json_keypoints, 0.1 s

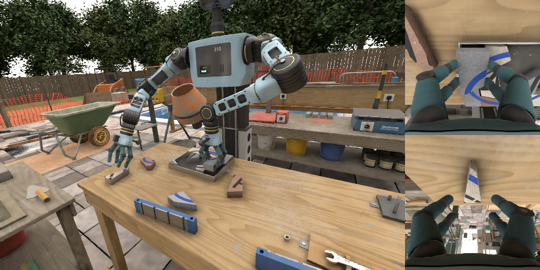R 545 -284 83, 50 -5 -86, 5 100 -2, 65, tips 19 -41 131, 19 40 131, -19 40 131, -19 -40 131. L 327 102 78, 0 0 -100, -1 -100 0, 44, tips 18 30 130, 19 -30 131, -19 -30 131, -19 28 131. Base. Camera 943 489 458, -77 -54 -33, -55 83 -7
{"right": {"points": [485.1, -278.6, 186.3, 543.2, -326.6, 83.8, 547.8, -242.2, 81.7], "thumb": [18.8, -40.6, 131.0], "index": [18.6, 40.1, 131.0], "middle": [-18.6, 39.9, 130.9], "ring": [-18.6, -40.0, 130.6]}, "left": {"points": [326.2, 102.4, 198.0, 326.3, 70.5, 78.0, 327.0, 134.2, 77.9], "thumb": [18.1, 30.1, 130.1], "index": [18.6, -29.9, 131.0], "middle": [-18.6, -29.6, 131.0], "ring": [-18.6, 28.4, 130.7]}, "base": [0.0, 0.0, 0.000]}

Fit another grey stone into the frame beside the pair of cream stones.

{"right": {"points": [488.9, -278.8, 187.3, 544.4, -326.1, 83.3, 548.9, -242.9, 81.2], "thumb": [18.8, -39.2, 131.0], "index": [18.6, 38.3, 131.0], "middle": [-18.6, 38.1, 130.9], "ring": [-18.6, -38.2, 130.6]}, "left": {"points": [326.0, 101.8, 198.1, 326.2, 77.1, 78.1, 326.7, 126.4, 78.1], "thumb": [18.8, 0.0, 118.3], "index": [18.6, 15.3, 107.3], "middle": [-18.6, 15.7, 107.3], "ring": [-18.6, -15.4, 108.0]}, "base": [0.2, 0.0, 0.000]}
